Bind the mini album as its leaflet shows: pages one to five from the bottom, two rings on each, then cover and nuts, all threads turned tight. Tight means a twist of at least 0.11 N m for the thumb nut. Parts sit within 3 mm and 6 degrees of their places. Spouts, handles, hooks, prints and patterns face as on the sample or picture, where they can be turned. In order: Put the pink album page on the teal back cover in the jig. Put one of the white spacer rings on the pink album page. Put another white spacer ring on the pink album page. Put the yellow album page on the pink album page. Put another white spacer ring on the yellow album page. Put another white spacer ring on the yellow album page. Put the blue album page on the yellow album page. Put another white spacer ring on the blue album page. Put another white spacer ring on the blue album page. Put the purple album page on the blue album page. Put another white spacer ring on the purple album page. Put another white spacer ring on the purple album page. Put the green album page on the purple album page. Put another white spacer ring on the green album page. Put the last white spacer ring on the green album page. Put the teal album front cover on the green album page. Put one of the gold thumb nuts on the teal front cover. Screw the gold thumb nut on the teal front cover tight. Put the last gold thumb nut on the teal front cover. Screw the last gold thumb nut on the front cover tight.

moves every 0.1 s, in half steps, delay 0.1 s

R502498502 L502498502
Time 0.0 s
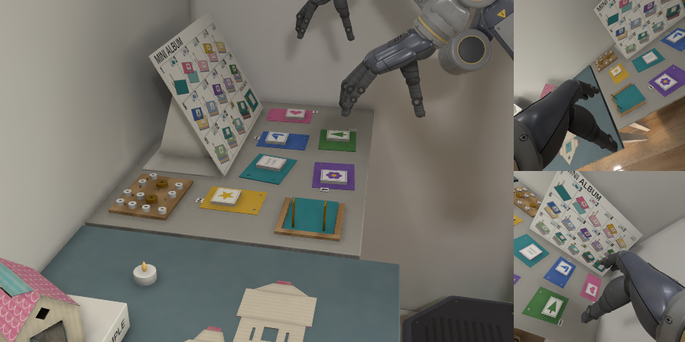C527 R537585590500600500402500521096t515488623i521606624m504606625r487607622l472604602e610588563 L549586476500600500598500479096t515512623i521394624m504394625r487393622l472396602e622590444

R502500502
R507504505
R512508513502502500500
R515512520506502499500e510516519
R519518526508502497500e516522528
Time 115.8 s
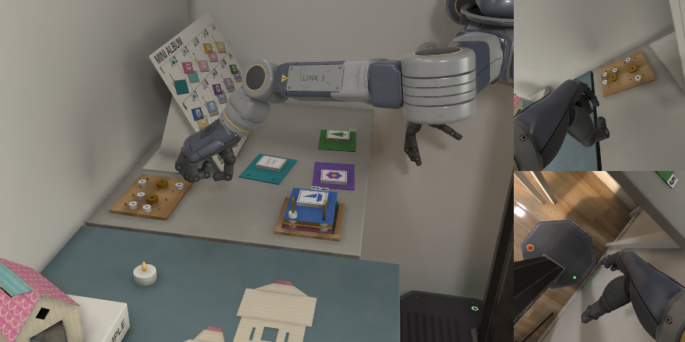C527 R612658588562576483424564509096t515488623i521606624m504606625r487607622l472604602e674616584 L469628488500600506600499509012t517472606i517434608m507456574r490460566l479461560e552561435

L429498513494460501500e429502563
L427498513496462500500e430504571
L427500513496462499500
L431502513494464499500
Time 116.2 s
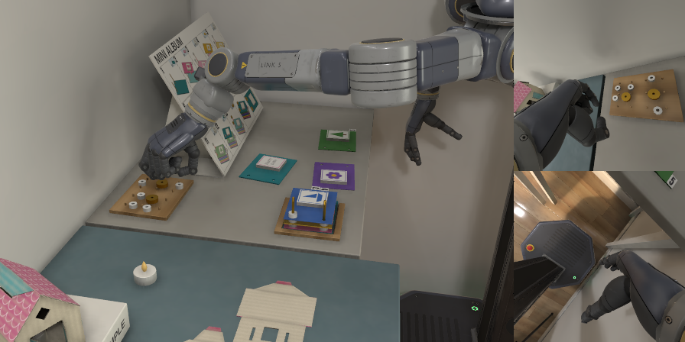C527 R612658588562576483424564509096t515488623i521606624m504606625r487607622l472604602e675615584 L452628491500600502592499538012t517472606i517434608m507456574r490460566l479461560e537562450

L445518511496470500500
L461532509498478500500
L478544505498488500500
L492548501498494500500e491526523
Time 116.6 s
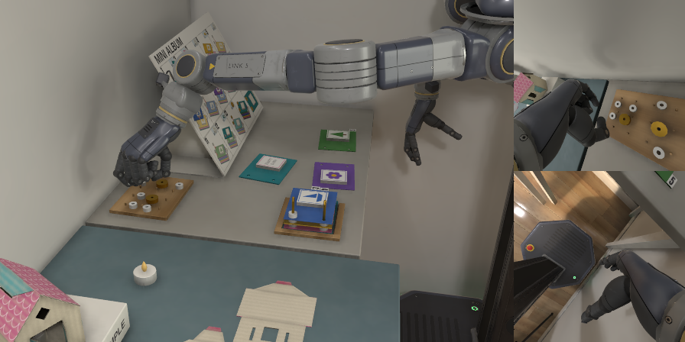C527 R612658588562576482424564508096t515488623i521606624m504606625r487607622l472604602e675615584 L443635493501600500584499554012t517472606i517434608m507456574r490460566l479461560e530568463

L500544500e494518515
L502532502
L502518500
hold
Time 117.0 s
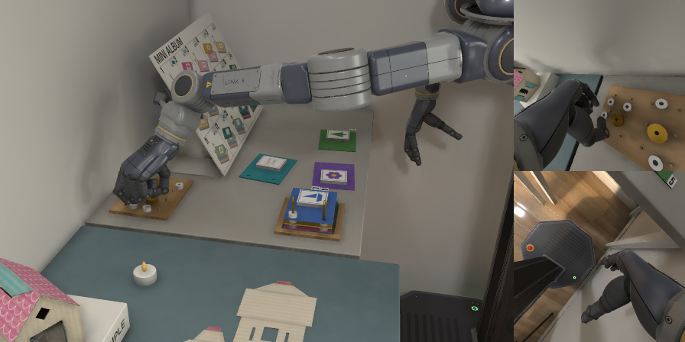C527 R612658588562576482424564508096t515488623i521606624m504606625r487607622l472604602e675615584 L442643492501600500584500555012t517472606i517434608m507456574r490460566l479461560e529571465

hold
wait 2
L504504501500496500500
L504510501500494500500
L504514501500494500500
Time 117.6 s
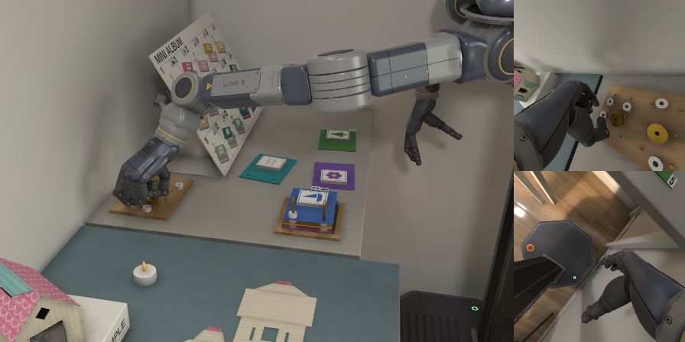C527 R612658588562576482424564509096t515488623i521606624m504606625r487607622l472604602e675615584 L443643492501600500583500556012t517472606i517434608m507456574r490460566l479461560e529572466

L504514500500494502500
L504514500
L502512500
L502506500
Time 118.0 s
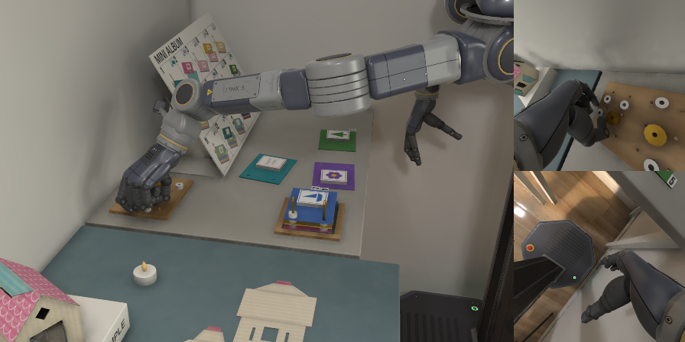C527 R612658588562576482424564508096t515488623i521606624m504606625r487607622l472604602e675615584 L443647492500600500581500559012t517472606i517434608m507456574r490460566l479461560e529574466

L502502500
Lt500496500i500504500
Lt500495500i500505500
hold
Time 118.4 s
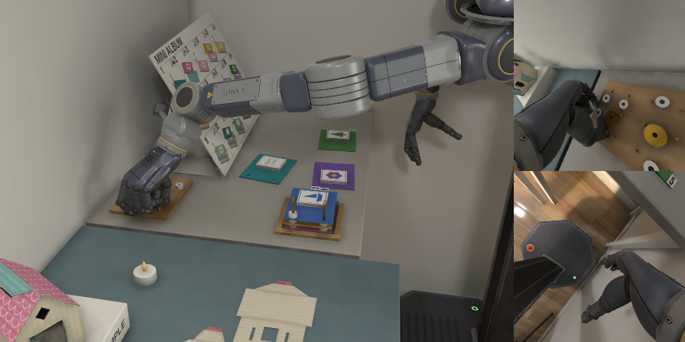C527 R612658588562576482424564508096t515488623i521606624m504606625r487607622l472604602e675615584 L443647492500600500581500559010t517471606i517435608m507456574r490460566l479461560e529574466

Li500505500
Li500505500
Lt500499500
Lt500501499i500501499
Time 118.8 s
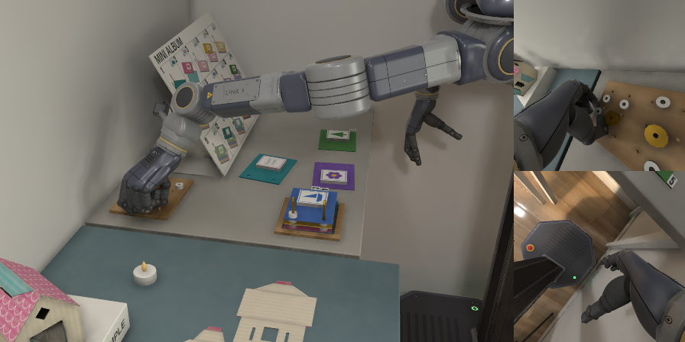C527 R612658588562576482424564508096t515488623i521606624m504606625r487607622l472604602e675615584 L443647492500600500581500559005t517468606i518440608m507456574r490460566l479461560e529574466

Lt501498498i501502498m500500499r500500499l500500499
Lt501496497i501504497m500500497r500500497l500500497
Lt501495498l501500497
Lt500495499i501506498m500500497r500500497
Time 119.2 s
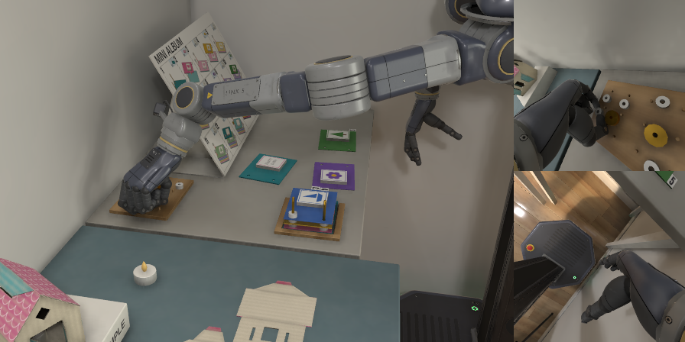C527 R612658588562576482424564508096t515488623i521606624m504606625r487607622l472604602e675615584 L443648492500600500581500559003t518467605i518440607m507456572r490460564l479461558e529574466

Lm500500497r500500497l501499497
Lm500500497
Lt500495498i501506498m500500497r500500497
Lm500500497r500500497l500500498
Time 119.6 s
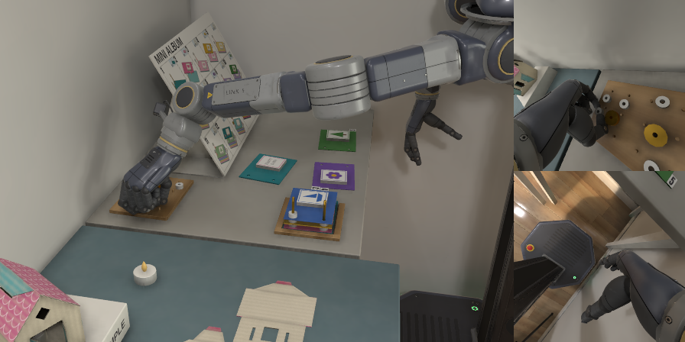C527 R612658588562576482424564508096t515488623i521606624m504606625r487607622l472604602e675615584 L443648492500600500581500559003t518467606i519441607m507456569r490460561l479460555e529574466

L502496502
L502486502m500500497r499499498l500500498
L502470500
L502444500
